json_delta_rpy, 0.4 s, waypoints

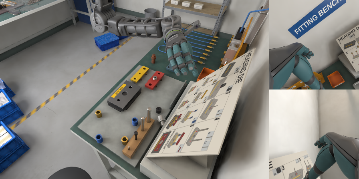R 509 -433 358, 71 -50 -49, -6 -74 67, 96, tips 15 -12 123, 21 106 124, 4 106 125, -13 107 122. L 456 -57 496, 0 0 -100, -100 0 0, 96, tips 15 12 123, 21 -106 124, 4 -106 125, -13 -107 122. Camera 571 -803 658, -39 55 -74, 83 56 -3

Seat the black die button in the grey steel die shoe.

{"right": {"position": {"x": -42.2, "y": -10.4, "z": -84.6}, "rotation": {"roll": 18.3, "pitch": 15.5, "yaw": -13.0}, "thumb": {"thumb_x": 0.0, "thumb_y": 0.1, "thumb_z": 0.0}, "index": {"index_x": 0.0, "index_y": -0.1, "index_z": 0.0}, "middle": {"middle_x": 0.0, "middle_y": -0.1, "middle_z": 0.0}, "ring": {"ring_x": 0.0, "ring_y": -0.1, "ring_z": 0.0}}, "left": {"position": {"x": 0.3, "y": -0.1, "z": 0.3}}}
